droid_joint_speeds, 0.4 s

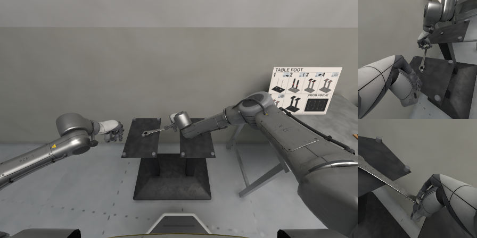R joints 72 22 -112 77 22 -40 104, 690 37 700, 5 2 -100, 95 30 5, 8, tips 17 34 122, 18 68 123, 7 48 68, -11 47 60. L joints 11 68 -33 132 47 -54 23, 504 301 837, 0 0 -100, -82 57 0, 0, tips 22 -47 87, 19 -51 134, 6 -47 80, -11 -43 72. Torso joints 707. Base. Head 0 48. Camera 135 2 1403, 67 0 -75, 0 -100 0

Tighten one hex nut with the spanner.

[0.00, 0.01, -0.01, 0.14, -0.03, -0.22, 0.17, 1.00, 0.000, 0.000, 0.000, 0.000, 0.000, 0.000, 0.000, 0.000, 0.000, 0.000, 0.000, 0.000, 0.00, 0.00, 0.00, 0.00, 0.00, 0.00, 0.00, 1.00, 0.000, 0.000, 0.000, 0.000, 0.000, 0.000, 0.000, 0.000, 0.000, 0.000, 0.000, 0.000, 0.001, 0.000, 0.000, 0.000, 0.00, 0.00]
